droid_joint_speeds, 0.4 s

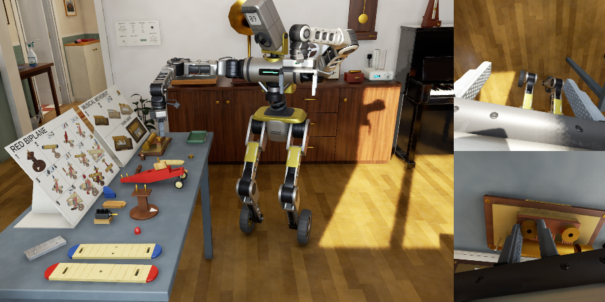R joints 102 65 -113 82 -83 79 -114, 468 -430 61, 0 0 -100, 78 63 0, 23. L joints 128 30 -115 68 -59 99 -147, 512 214 305, 0 0 -100, 0 -100 0, 110. Torso joints 309. Base. Camera 1874 476 612, -86 -35 -37, -37 93 -3

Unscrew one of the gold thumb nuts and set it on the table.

[-0.06, 0.02, 0.09, 0.02, -0.04, 0.02, -1.92, 0.65, 0.00, 0.00, 0.00, 0.01, 0.00, 0.00, 0.00, 0.00, 0.002, 0.000, 0.000, 0.000]
